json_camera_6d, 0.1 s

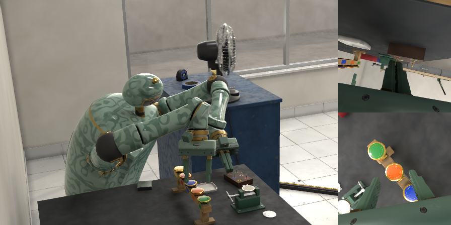R 87 206 1655, 0 100 -2, -98 0 20, 56. L 213 198 1896, 19 71 -68, 98 -10 17, 2. Camera 832, -6 -95 -31
{"right": {"position": [0.087, 0.206, 1.655], "rotation": [-0.200, -0.021, -0.980, -0.980, 0.001, 0.200], "gripper": 0.056}, "left": {"position": [0.213, 0.198, 1.896], "rotation": [-0.049, 0.694, 0.718, 0.981, -0.103, 0.166], "gripper": 0.002}}

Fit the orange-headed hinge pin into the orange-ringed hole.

{"right": {"position": [0.088, 0.206, 1.655], "rotation": [-0.199, -0.021, -0.980, -0.980, 0.001, 0.199], "gripper": 0.056}, "left": {"position": [0.213, 0.199, 1.896], "rotation": [-0.050, 0.692, 0.720, 0.981, -0.103, 0.166], "gripper": 0.000}}
